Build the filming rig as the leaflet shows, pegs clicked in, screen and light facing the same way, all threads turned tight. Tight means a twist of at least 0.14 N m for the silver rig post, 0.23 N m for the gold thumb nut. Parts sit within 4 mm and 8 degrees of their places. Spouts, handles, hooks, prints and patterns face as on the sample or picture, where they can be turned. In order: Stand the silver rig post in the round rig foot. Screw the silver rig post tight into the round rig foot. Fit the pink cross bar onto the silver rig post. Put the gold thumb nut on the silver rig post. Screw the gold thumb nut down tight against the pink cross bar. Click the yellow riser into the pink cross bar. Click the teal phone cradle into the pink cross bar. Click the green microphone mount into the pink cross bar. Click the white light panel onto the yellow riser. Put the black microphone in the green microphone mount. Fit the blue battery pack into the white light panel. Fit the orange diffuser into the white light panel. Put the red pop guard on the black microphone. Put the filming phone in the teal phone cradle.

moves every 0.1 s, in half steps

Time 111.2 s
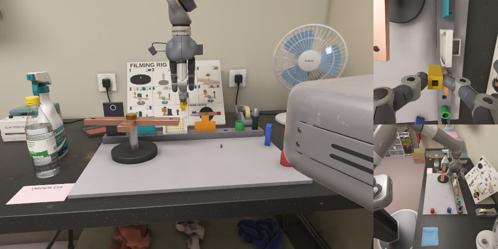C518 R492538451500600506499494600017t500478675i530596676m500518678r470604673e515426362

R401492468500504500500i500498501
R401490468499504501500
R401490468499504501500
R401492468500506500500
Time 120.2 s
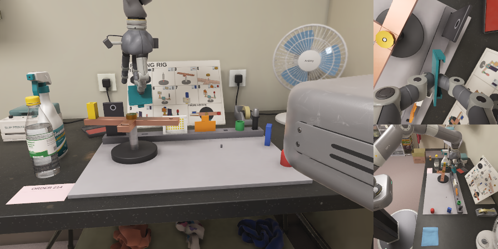C518 R459532454496599509459490591000t500488675i530608671m500509677r470603673e508435364

R499474472499424499500r500496502
R497480468500424500500e521468492
R497484465500424500500
R496488463500424500500r500498501
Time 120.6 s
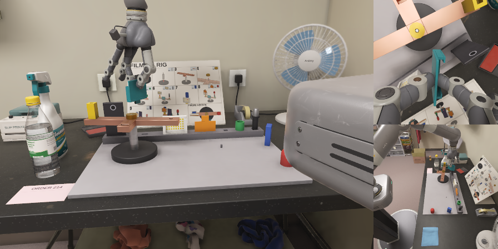C518 R459527447492600505416490553000t500488675i530608670m500509677r470598675e514427362

R497494465500424500500
R497498462500424500500
R496500461499424499500
R496502461499424499500
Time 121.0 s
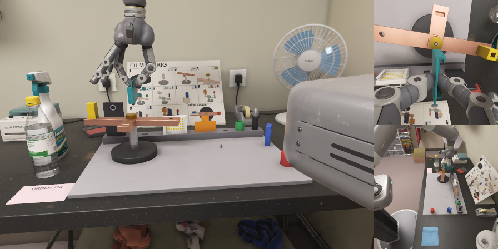C518 R458526437491600499401491490000t500488675i530608670m500509677r470597676e519423363

R496504463500424500500
R497504462500424500500
R497504462500426500500
R494504462500426500500e504496498
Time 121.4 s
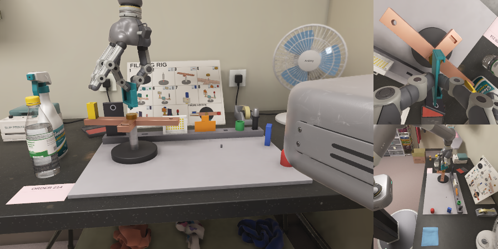C518 R457527429493600494423491437000t500488675i530608670m500509677r470597676e522421363

R494504462500424500500e501498499
R494504459500424500500
R496506458499426499500
R496510455499432499500
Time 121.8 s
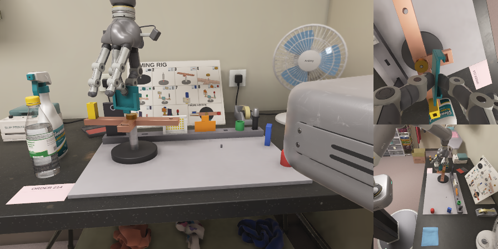C518 R456528420497600491471491405000t500488675i530608670m500509677r470597676e523420363

R496516463500456500500
R496520475500482500500
R498514487
hold
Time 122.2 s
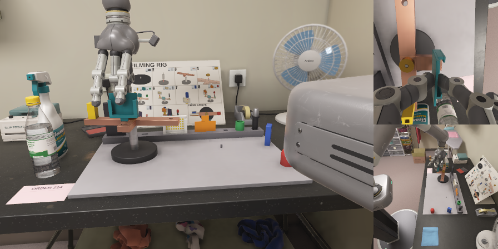C518 R455532414499600491491491401000t500488675i530608670m500509677r470597676e523419362

R501498499500500500500
hold
R500500500
R499506501497500500500
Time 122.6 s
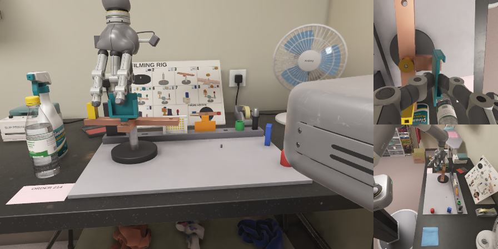C518 R456532414499600491491491401000t500488675i530608670m500509677r470597676e523419362

R501508501
R501508501
R500506500
R500506500
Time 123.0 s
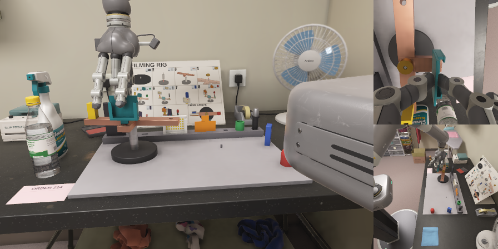C518 R456534414499599490491490401000t500488675i530608670m500509677r470597676e523420363

R501508501
R501508501
R500506500
R500504500
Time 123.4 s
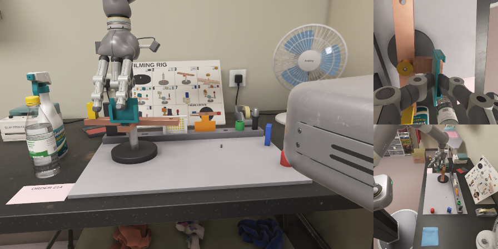C518 R456535414499599490491490401000t500488675i530608670m500509677r470597676e522421364

R500506500
hold
hold
hold
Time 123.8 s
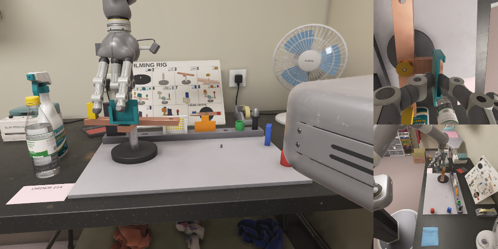C518 R455536414499599490491490401000t500488675i530608670m500509677r470597676e522421364

R501502499t500515493m500477488
R500506500t500518491m500472484
R500508500m500471484
R501510501t500518491
R501514501
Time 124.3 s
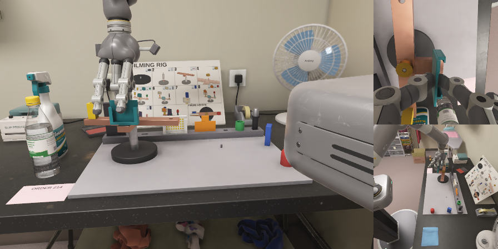C518 R455537414499599490491490401000t500488675i530608670m500509677r470597676e522422364

R501516501
R501518501
R500520500
R500520500
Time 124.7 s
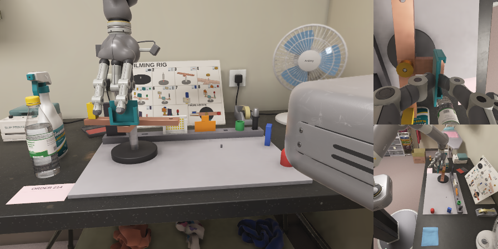C518 R455537414499599490491490401000t500489674i530608670m500509677r470597676e522422365

hold
hold
R501508499
R503500497t500513494m500477489
R501500499t500505498m500492497
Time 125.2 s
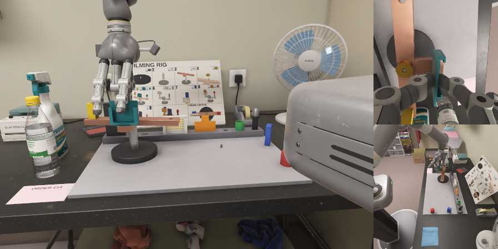C518 R455537414499599490491490401000t500488675i530608670m500509677r470597676e522422364

R501498499t500500499m500501500
Rt500499500m500502500
R500496500t500498499m500503499
R500490500t500497500m500504500
R500482500t500494500i500508494m500506500r500513492
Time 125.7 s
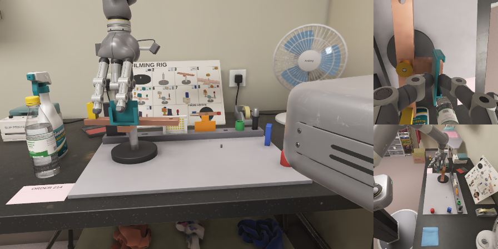C518 R456536414499599490491490401004t500485675i530608670m500512677r470597676e522421364

R500466500t500494501m500506501r500517490
R506452503t500495501i500509493m500506501r500516490
R527452515t500488501i500510492m500512501r500515489
R551466528500502500500t500485500i500509493m500515500r500511491
